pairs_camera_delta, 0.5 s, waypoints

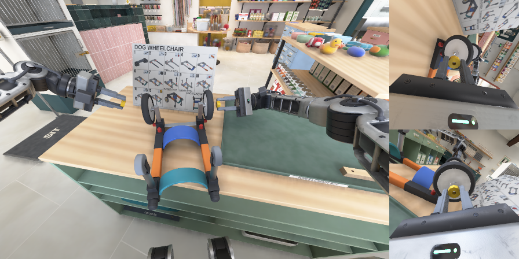R 102 -102 535, -99 8 -9, -9 -100 2, 26. L -262 -98 473, 81 22 55, 49 -76 -43, 26. Base. Head -7 43. Camera 406, 0 -73 -69

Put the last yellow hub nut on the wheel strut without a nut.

R: position x=+0 y=+0 z=+0 grip=-10 | L: position x=+7 y=+29 z=+19 rotation rx=-15.5 ry=+22.0 rz=-20.1 grip=-10 | base forward=+0 left=+0 turn_left=+0.0
